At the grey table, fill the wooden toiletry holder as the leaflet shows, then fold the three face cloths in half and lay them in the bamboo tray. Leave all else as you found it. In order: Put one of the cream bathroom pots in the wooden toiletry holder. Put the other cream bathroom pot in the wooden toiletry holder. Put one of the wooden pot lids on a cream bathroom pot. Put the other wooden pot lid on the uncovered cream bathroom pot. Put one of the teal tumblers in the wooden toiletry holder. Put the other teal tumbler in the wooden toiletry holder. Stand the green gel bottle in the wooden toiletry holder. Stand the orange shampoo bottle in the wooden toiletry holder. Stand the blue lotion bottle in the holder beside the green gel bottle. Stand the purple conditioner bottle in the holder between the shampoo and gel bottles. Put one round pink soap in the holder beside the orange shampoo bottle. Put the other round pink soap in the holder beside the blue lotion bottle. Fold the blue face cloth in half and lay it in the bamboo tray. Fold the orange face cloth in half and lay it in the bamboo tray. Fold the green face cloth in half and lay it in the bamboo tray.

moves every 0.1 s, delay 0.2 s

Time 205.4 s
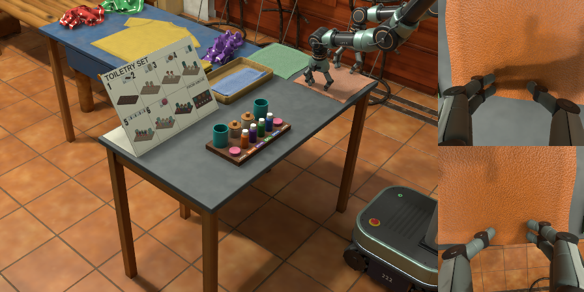C537 R643777761481597487426495567052t500465645i512534647m488533647e714689726 L609777724512597519574505433052t500535646i512466646m488467647e650689657

R501502498t500514497i500489498m500489498 Lt500485497i500511498m500511498
R501502498t500522494i500484496m500483496 Lt500477494i500516497m500518496
Rt500521494i500485497m500481496 Lt500479494i500515497m500519496
R502502497500500500500i500488497m500483496 L502501498500500501500t500485496i500512498m500517497
Rt500507499i500492499m500487498 Lt500493499i500508499
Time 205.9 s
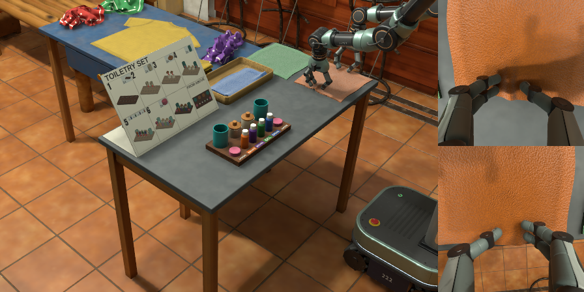C537 R642777761481597487426495567020t500484641i512519643m488523644e714689726 L608777724512597520574505433019t500516641i512481644m488478644e650689657

Rt500487506i500509504m500506503 L502501498t500513506i500492504m500493504
R502501498500500500500t500487507i500509505m500507504 Lt500514506i500492503m500493503
R502502499i500510504m500508504 L502502499501499500500t500513505i500493503m500492504
R501503499t500498501i500500501m500504502 Lt500502501i500501500m500496502
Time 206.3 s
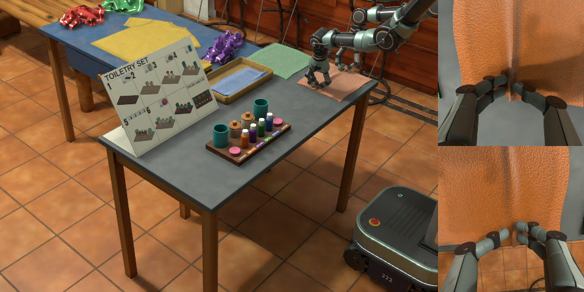C537 R643777760480597487426494567019t500482643i512520646m488516644e714689725 L609777724511597520574506433019t500518644i512481646m488484644e650689656

R501503499500500500500t500503499i500493498m500500501 L501502500500500500500t500497500i500505499m500499501
Rt500510497i500488496m500495499 Lt500491497i500509497m500504499
R501503499500500501500t500516494i500484495m500489497 Lt500484494i500513496m500509497
Rt500516493i500487495m500488496 L501502500501500500500t500482492i500513495m500512496
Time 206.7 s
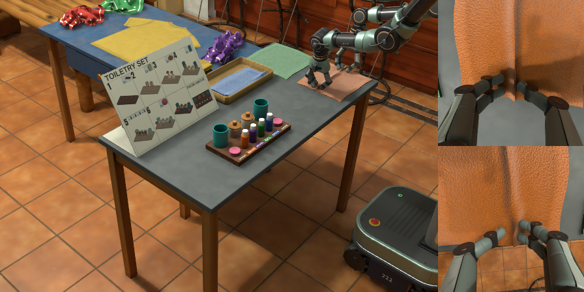C537 R643777760480597488426493567016t500484643i512517645m488516645e714689725 L609777724510597521574507433017t500517644i512483645m488484645e651689656

R503502498500500500500t500512495i500490496m500488496 Lt500487495i500511497m500512497
Ri500491497m500488497 Lt500490496m500511497
R504502497500500500500 L503502497500500501500i500510497m500511497
R503503497t500509496 Lt500489495m500512496
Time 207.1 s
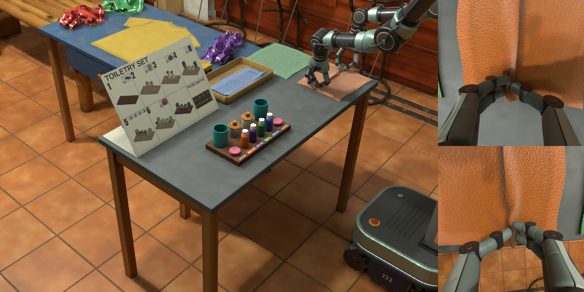C537 R642777761479597489426492567001t500493641i512510644m488512644e715690724 L608777724509597522574508433003t500508641i512490644m488487644e651690656

R503503497500500500500i500490496m500488496 L503502498500500500500i500511496
R503503497500500500500t500510495 L503502498501500500500m500513496
R503503497500500500500 Lt500488495
R504503497500500500500 L503503498
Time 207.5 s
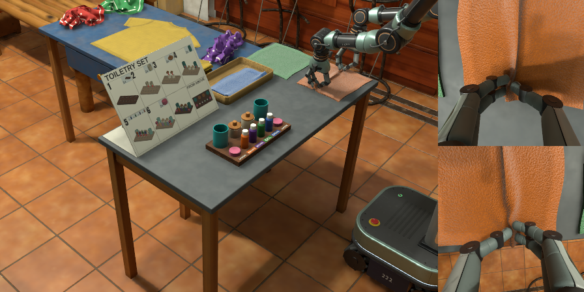C537 R642777761478597490427490567000t500493641i512510644m488512644e715690724 L608777724507597523574510433003t500508641i512490644m488487644e652690655

Ri500489496 Lm500513495
R503503497 Li500512495m500514495
Rm500488496 Lt500488494
Rt500511495
hold
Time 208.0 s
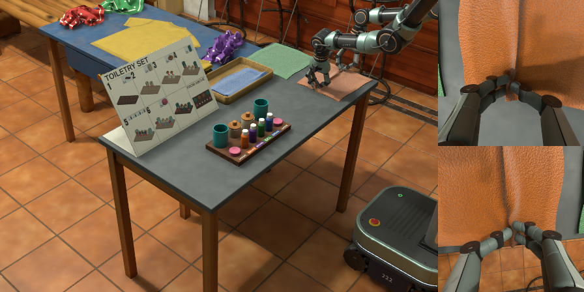C537 R642777761477597490427489567000t500494641i512510644m488512644e716691723 L608777724507597523574511433002t500508642i512489645m488487645e653690655

hold
R503500497m500487496 L503500498
R503498497499499499500 L503497498500501498500
R502495498498499500500i500488495 L503495499t500487494
R501492498t500512494 L501492499501500498500
R501489499499500500500 L501489499i500513495
R500488499499500500500i500488495m500488495 L500488499501500499500m500513495
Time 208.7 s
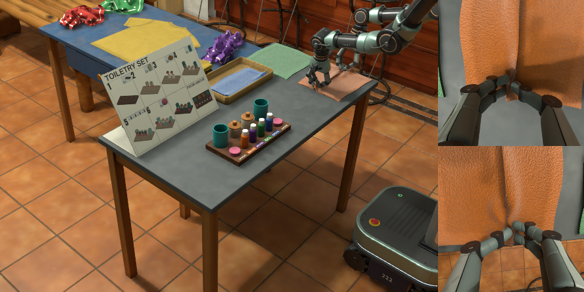C537 R642776760477597488426491567000t500493642i512510645m488510645e716691723 L609776724509597523574509433002t500508642i512489645m488488645e653691654

R500488500499500501500 L501488500501501499500
R501488500 L500488500501501499500t500486493i500514494m500514495
R501487500499499501500 L500487500501500499500
R501486500 L500486499501500499500
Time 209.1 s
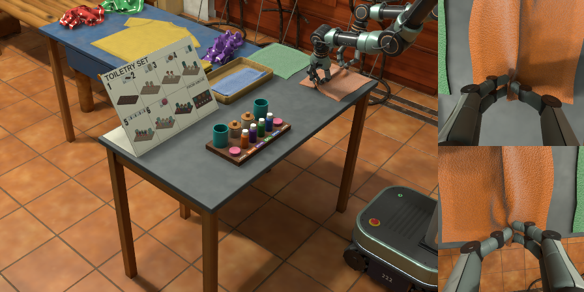C537 R642771760477596487426491567000t500493642i512510645m488509645e717692722 L609771724511596525573509433002t500508643i512489645m488489645e654692653

R501485500499500501500i500488495 L500485499501500499500
R500485499 L500484499501500499500
R500484500499500501500t500513494 L501484499501500499500
R501484500498500501500 L501484499501500499500
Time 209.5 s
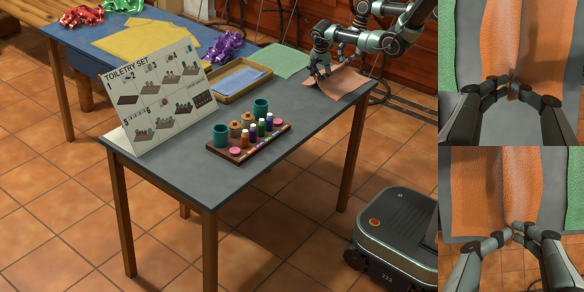C537 R642766760476596486426491567000t500493642i512510645m488509645e718692721 L609765724512596526574509433002t500508643i512489645m488489646e655692652

R501483500498500501500 L501483500501500499500
R501483499499500501500i500487495 L500484500501501499500
R500483499499500501500m500487495 L500483500501501499500
R500483500499499501500t500513493 L499482500502500499500
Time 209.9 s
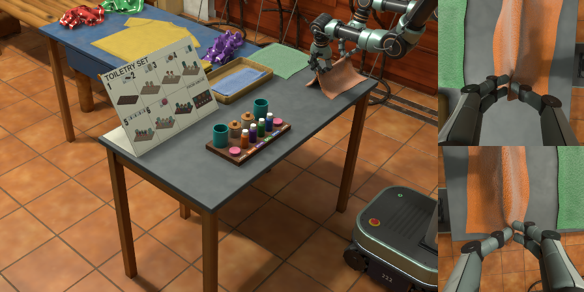C537 R642759760474595484426491567000t500494642i512510645m488510645e719693720 L609759724514595528574509433002t500508643i512489645m488489646e656693651

R498483502499499501500t500514493 L498483502
R496483504500500501500i500486494m500487494 L496484503
R494485506 L494485506501500500500
R493486507500500501500 L493486507
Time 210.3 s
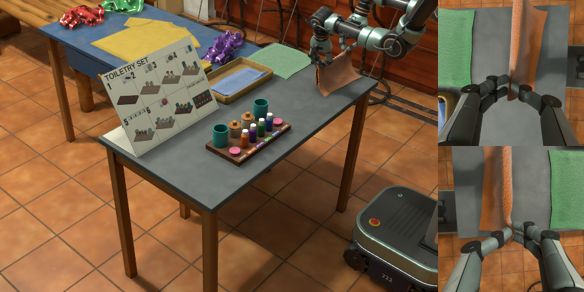C537 R641751761473595483426491566000t500493642i512509646m488509645e719692721 L608751725515594529574509433002t500508643i512489645m488489646e655692651

R492486507501500502500 L492486507501500501500
R492486507 L492486507
R492486507 L493486507501500501500
R493487507501500501500 L492487507501500501500
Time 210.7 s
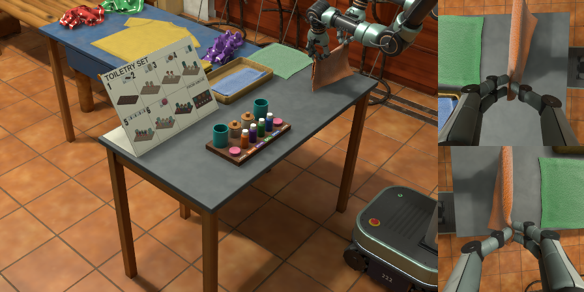C537 R638746764471594483426489566000t500493642i512509646m488509645e716691723 L604746728514594530573511433002t500508643i512489645m488489646e652691654

R493488507 L492487507501500501500
R492488507501500501500 L492488507501500502500
R491489508501500501500 L492489507
R491490508502500501500 L491490508501500501500
